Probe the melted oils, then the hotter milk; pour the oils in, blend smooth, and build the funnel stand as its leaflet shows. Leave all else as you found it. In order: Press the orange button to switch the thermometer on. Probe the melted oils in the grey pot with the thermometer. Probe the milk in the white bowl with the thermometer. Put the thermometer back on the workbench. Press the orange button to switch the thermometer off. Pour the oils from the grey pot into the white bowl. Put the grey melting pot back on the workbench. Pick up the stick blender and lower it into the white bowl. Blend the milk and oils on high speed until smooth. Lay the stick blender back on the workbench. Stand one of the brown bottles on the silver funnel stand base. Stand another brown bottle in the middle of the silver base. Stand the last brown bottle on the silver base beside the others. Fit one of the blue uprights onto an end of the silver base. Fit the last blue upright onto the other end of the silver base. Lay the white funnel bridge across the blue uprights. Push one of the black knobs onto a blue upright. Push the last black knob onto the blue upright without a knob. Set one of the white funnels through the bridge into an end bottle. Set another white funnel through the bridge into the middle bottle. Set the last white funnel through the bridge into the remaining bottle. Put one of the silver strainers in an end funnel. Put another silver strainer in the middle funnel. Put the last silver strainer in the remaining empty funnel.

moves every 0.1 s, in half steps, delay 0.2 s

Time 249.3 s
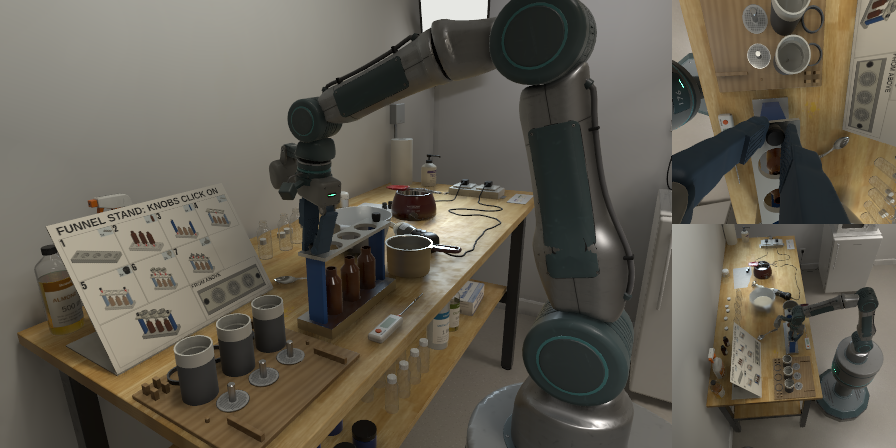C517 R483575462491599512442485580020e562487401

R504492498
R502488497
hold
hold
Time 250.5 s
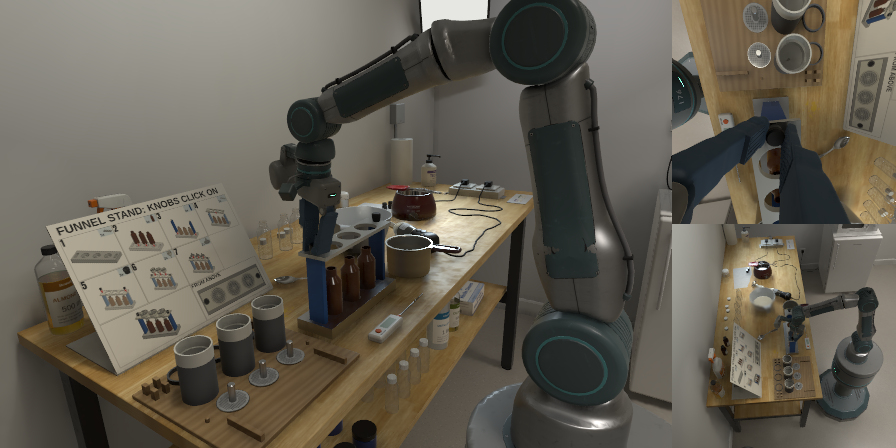C517 R483575462492599512442485580020e562487400

hold
R501498498500500500510
R500498500500500500505
hold
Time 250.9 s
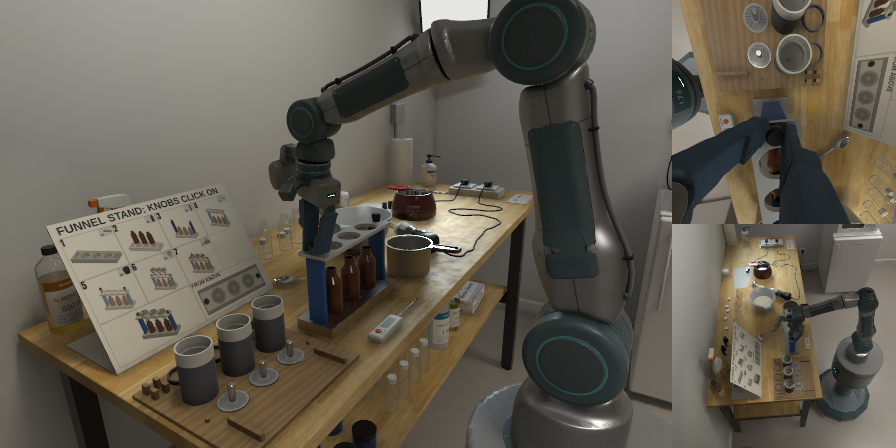C517 R483575462492599513442485580020e562487400

hold
hold
hold
hold
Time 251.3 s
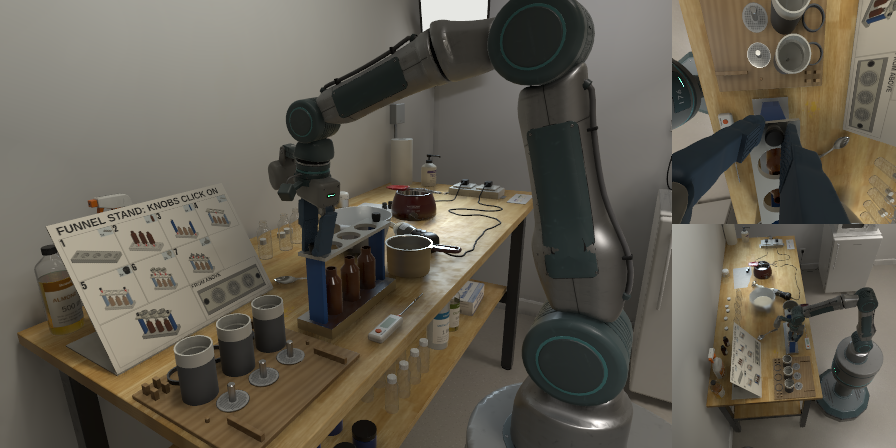C517 R482575462492599513442485580025e562487400

R500478500500500500506
R496462499498498499519
R468472489497490498500
R439494474494480495531
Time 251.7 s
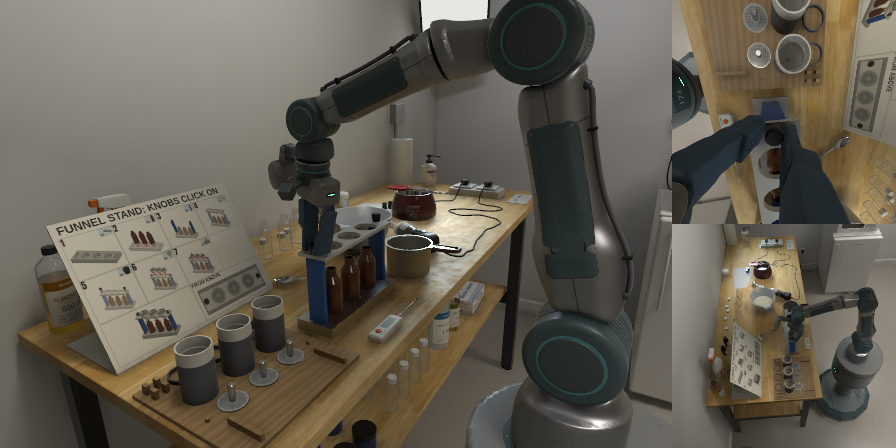C517 R482574463492599512442485580025e562487400

R420512464492472491500
R415518460492470491513
R415524460490470493500
R424530462492472494503
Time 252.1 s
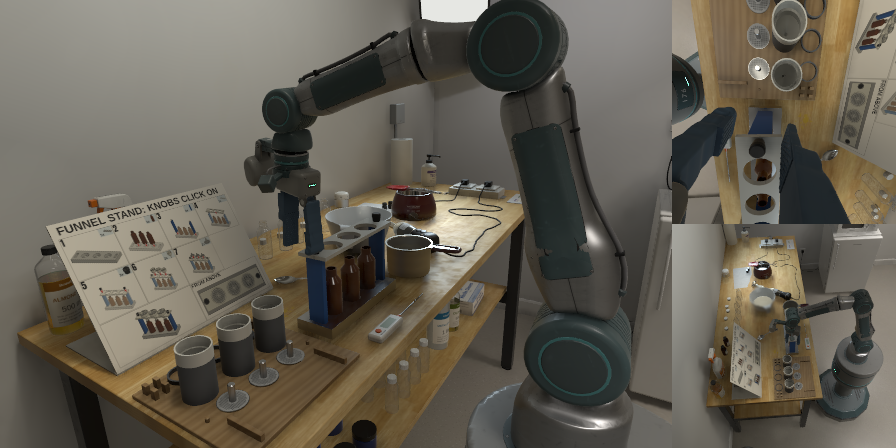C517 R472572458495600508432491573058e554490404

R445552473495478496500
R471568483497488498500
R490564493497496500500
R500548497
